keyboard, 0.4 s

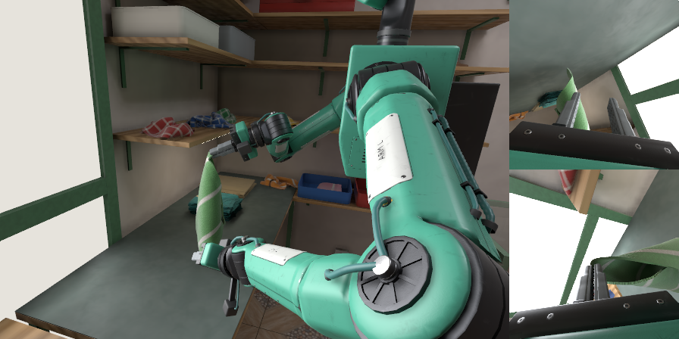R -112 199 840, -91 42 3, 39 82 41, 3. L -100 421 613, -55 48 69, -81 -50 -31, 45. Base. Camera 1387, 1 28 96, 100 -5 0

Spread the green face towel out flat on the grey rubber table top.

R> a25 r20 s19 i15 q3 j2
